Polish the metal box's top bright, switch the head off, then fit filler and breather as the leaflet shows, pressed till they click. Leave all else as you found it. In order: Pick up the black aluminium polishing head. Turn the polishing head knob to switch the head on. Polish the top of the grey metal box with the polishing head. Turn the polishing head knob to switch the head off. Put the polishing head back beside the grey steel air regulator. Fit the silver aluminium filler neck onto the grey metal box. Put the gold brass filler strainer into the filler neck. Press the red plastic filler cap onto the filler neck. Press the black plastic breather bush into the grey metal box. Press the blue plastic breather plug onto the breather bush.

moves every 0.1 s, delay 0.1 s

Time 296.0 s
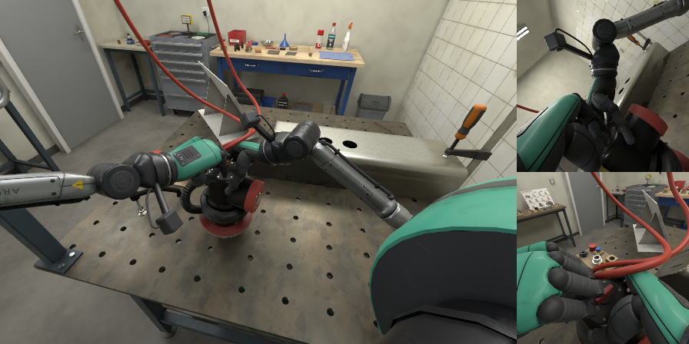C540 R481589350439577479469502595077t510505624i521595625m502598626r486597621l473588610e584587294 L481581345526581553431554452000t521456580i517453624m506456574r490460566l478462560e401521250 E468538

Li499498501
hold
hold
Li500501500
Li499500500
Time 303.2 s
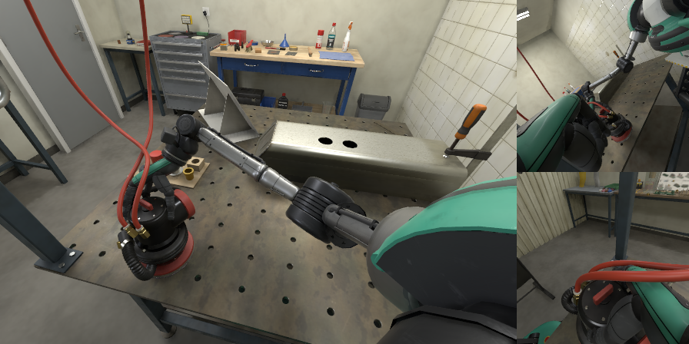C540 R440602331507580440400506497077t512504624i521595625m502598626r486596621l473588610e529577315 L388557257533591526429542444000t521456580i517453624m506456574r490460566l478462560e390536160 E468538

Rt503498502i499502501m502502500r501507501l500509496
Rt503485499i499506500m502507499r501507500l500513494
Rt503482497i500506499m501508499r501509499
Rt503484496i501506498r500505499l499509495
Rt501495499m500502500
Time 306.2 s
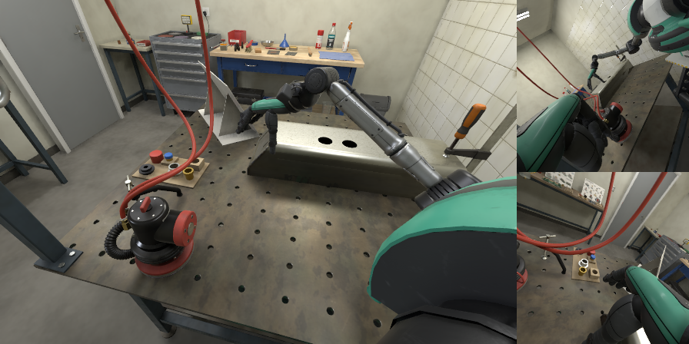C540 R502578379476597499426483565096t515488623i521604625m504606625r487607621l473602604e585568310 L388556257533591526429542444000t521456580i517453624m506456574r490460566l478462560e389536160 E468538

R536497517512513499500
R536497518513513499500
R529497514511511499500
R516499507
hold
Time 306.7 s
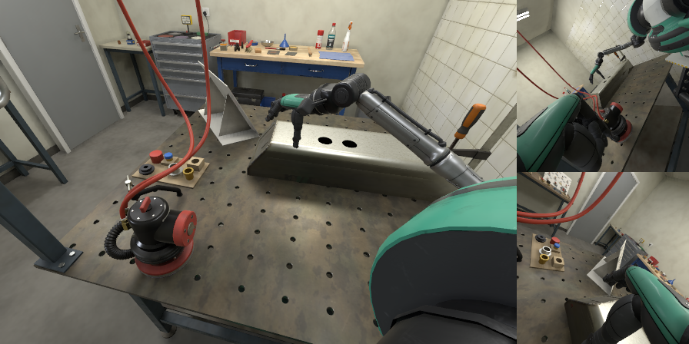C540 R519577388480595524441469574096t515488623i521604625m504606625r487607621l473602604e597565300 L388556257533591526429542444000t521456580i517453624m506456574r490460566l478462560e389536160 E468538

hold
hold
hold
hold
R500501500
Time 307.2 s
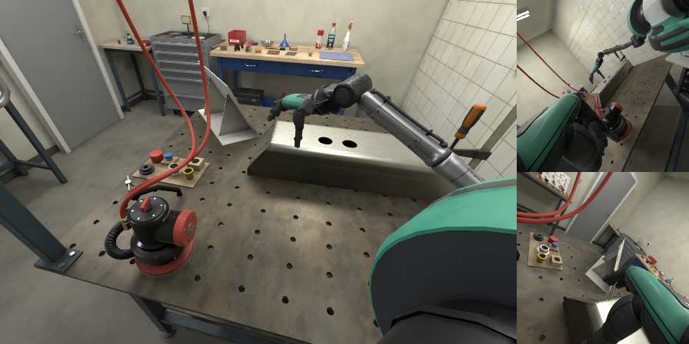C540 R520577388481595524441469574096t515488623i521604625m504606625r487607621l473602604e598565300 L388556257533591526429542444000t521456580i517453624m506456574r490460566l478462560e389536160 E468538

hold
hold
R500500499
hold
hold
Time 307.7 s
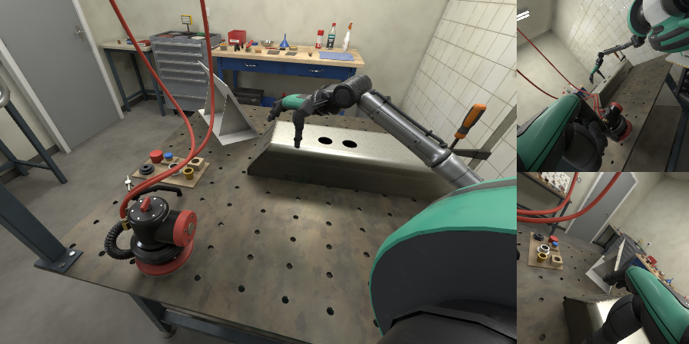C540 R520577388481595524441469574096t515488623i521604625m504606625r487607621l473602603e598566300 L388556257533591526429542444000t521456580i517453624m506456574r490460566l478462560e389536160 E468538

hold
hold
hold
hold
hold
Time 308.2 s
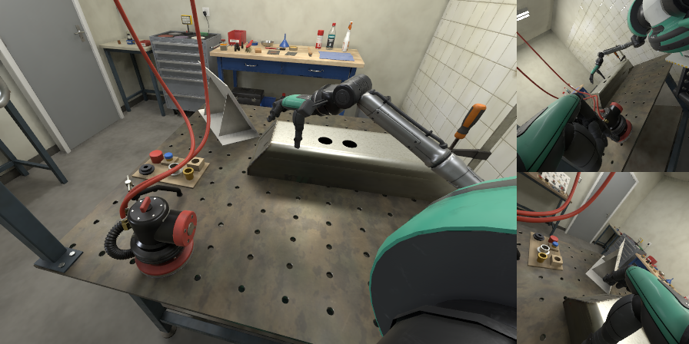C540 R520577388481595524441469574096t515488623i521604625m504606625r487607621l473602603e598566300 L388556257533591526429542444000t521456580i517453624m506456574r490460566l478462560e389536160 E468538

hold
hold
hold
hold
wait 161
R502500500
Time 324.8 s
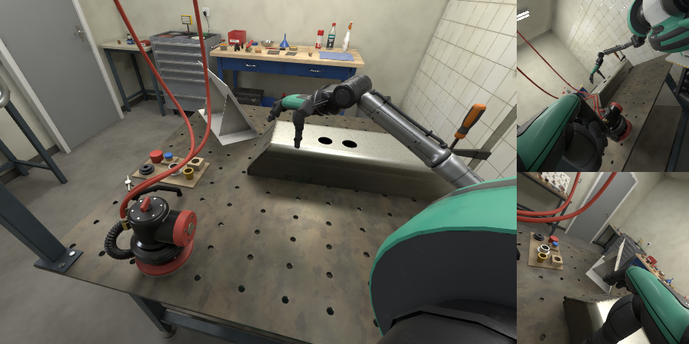C540 R520577388481595524441469574096t515488623i521604625m504606625r487607621l472603603e598566300 L388556257533591526429542444000t521456580i517453624m506456574r490460566l478462560e389536160 E468538

R503500499 B501501501
R504500499 B503502502
R505500498500501500500 B504503502
R507500498 B504503502
R509500497 B505503503
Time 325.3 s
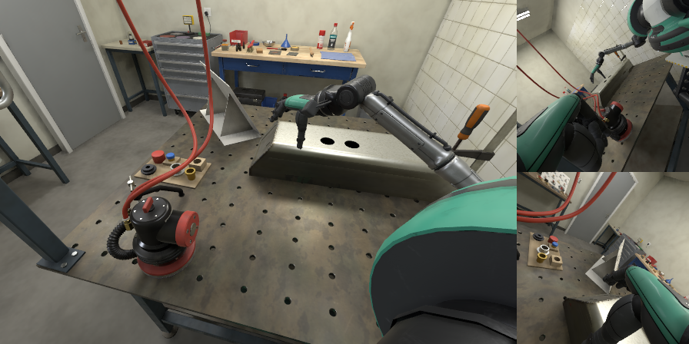C540 R522577387480595524442469575096t515488623i521604625m504606625r487607621l472603603e599566298 L388556257533591526429542444000t521456580i517453624m506456574r490460566l478462560e390536160 E468538

R511499497 B506504504
R512500497500501500500 B506505504
R513500496 B507506504
R514499495500501500500 B508506504
R515499495 B509506505
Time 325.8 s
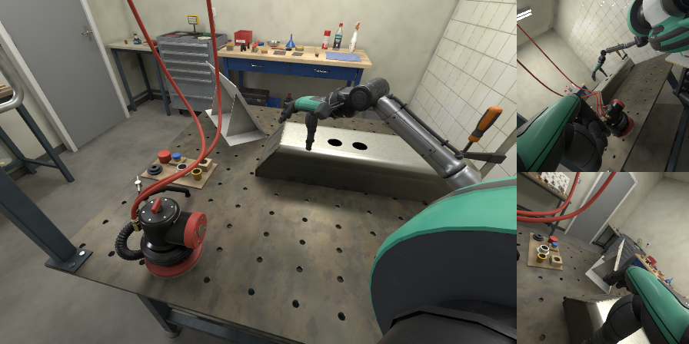C540 R527577385480595525442469575096t515488623i521604625m504606625r487607621l472603603e600569294 L388556257533591526429542444000t521456580i517453624m506456574r490460566l478462560e389536160 E468538

R517500495500501499500 B509507506
R519501494500502500500 B510508506
R519500493 B511508506
R520499493500501500500 B512508507
R521500494500501499500 B512509508
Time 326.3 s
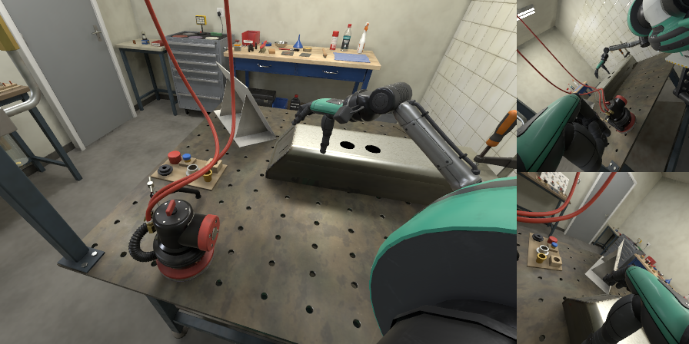C540 R538577382481595526444468577096t515488623i521604625m504606625r487607621l472603603e601574287 L388556257533591526429542444000t521456580i517453624m506456574r490460566l478462560e390536160 E468538

R522501493499502499500 B512509507
R523500492 B513509507
R524499491500502500500 B513510508
R524500491 B513510508
R523500491500502500500 B513510508
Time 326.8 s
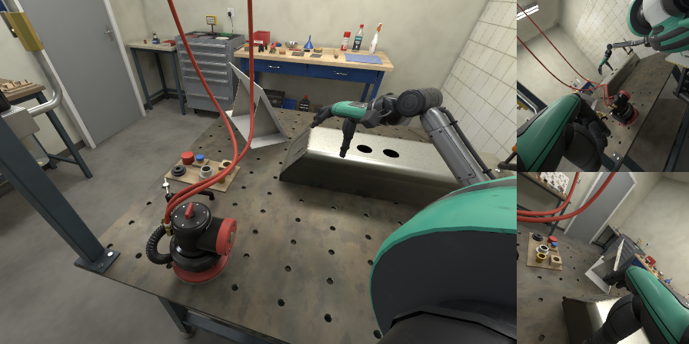C540 R550577378482595526447468578096t515488623i521604625m504606625r487607621l472603603e602579279 L388556257533591526429542444000t521456580i517453624m506456574r490460566l478462560e390536160 E468538

R524499491 B514511509
R525500491499502499500 B514511509
R525500490 B514510508
R525500490500502500500 B514510508
R526500490 B514511508
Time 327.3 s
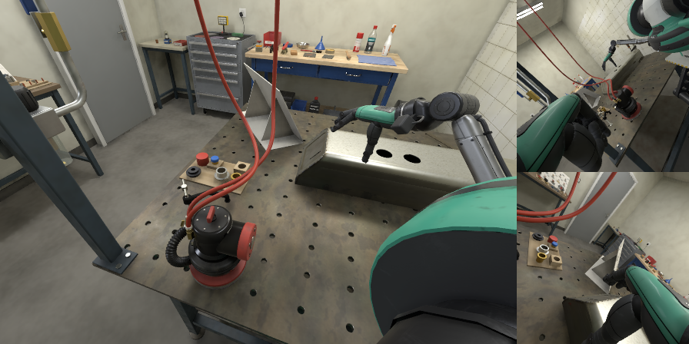C540 R563577373483595526449469580096t515488623i521604625m504606625r487607621l472603603e602582272 L388556257533591526429542444000t521456580i517453624m506456574r490460566l478462560e390536160 E468538

R525500490500502500500e502501487 B514511509
R524499489e502500488 B514510509
R523499489499501499500 B514510508
R523500490499502500500 B514510508
R523501490 B513510508
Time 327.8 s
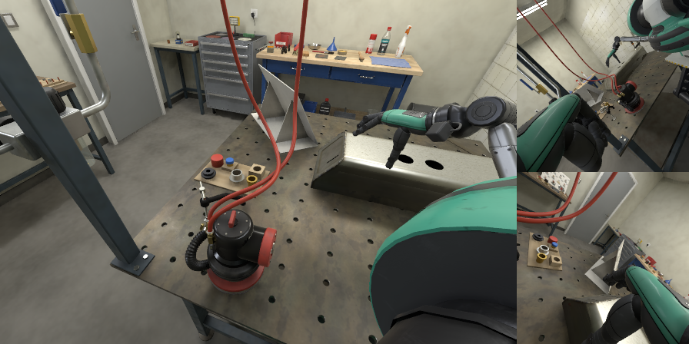C540 R576577367484595527451469581096t515488623i521604625m504606625r487607621l472603603e601584266 L388557257533591526429542444000t521456580i517453624m506456574r490460566l478462560e390536160 E468538

R522500490500502500500 B513510508
R522499490 B512509507
R521499490 B512509507
R520500491500501500500 B512509507
R519501491499502500500 B511508507
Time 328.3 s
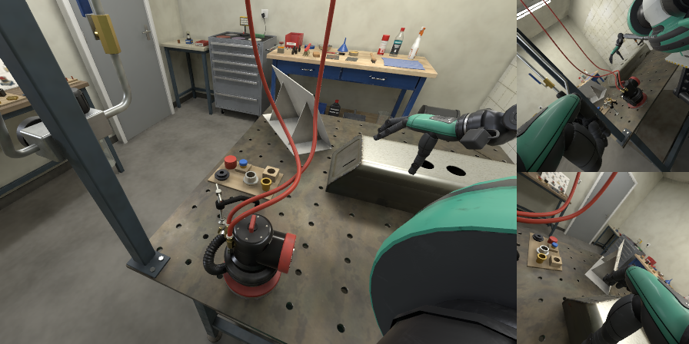C540 R588577362484595528454468583096t515488623i521604625m504606625r487607621l472603603e601586261 L388556257533591526429542444000t521456580i517453624m506456574r490460566l478462560e390536160 E468538

R517500492 B510507506
R517499492500501500500 B510507505
R516500492500501500500 B509507505
R514500493500501500500 B508506505
R513500494500501500500 B508506505
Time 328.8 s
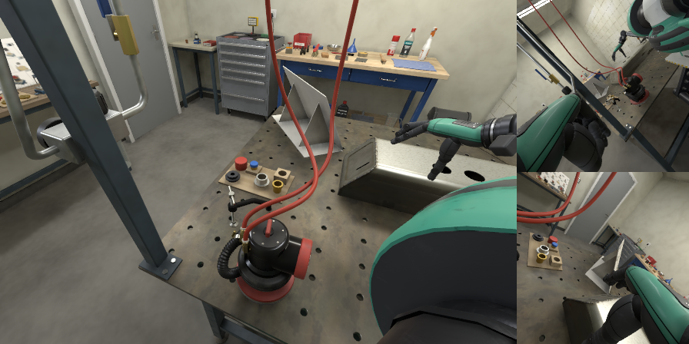C540 R596577357485595527456469584096t515488623i521604625m504606625r487607621l472603603e600586259 L388557257533591526429542444000t521456580i517453624m506456574r490460566l478462560e390536160 E468538

R512500494500501500500 B507505504
R510500495 B506504504
R509499496500501500500 B505504503
R508500497 B504503503
R506500497 B503502502
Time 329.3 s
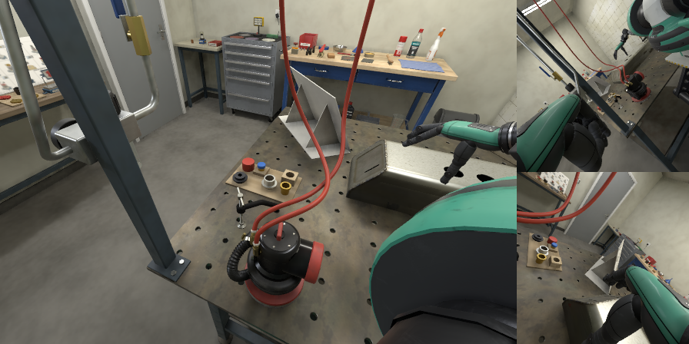C540 R602577354485595528457468585096t515488623i521604625m504606625r487607621l472603603e600586257 L388556257533591526429542444000t521456580i517453624m506456574r490460566l478462560e390536160 E468538

R504500497 B503502501
R503500498
hold
hold
hold
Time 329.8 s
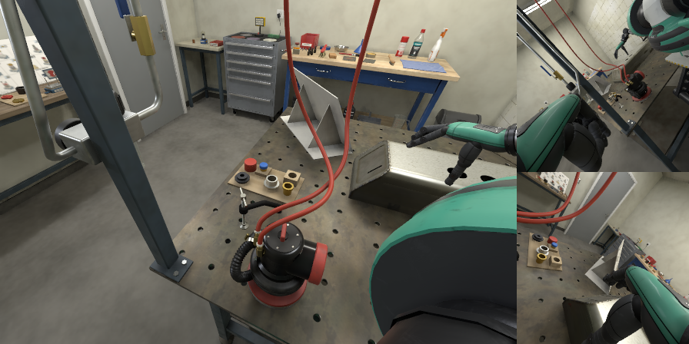C540 R604577353485595528457468585096t515488623i521604625m504606625r487607621l472603603e600586257 L388557257533591526429542444000t521456580i517453624m506456574r490460566l478462560e390536160 E468538

hold
hold
R500499500 L499502500
R500499500e501503502 L500505500e500501500
R500499500e502506503 L500508500e500504500
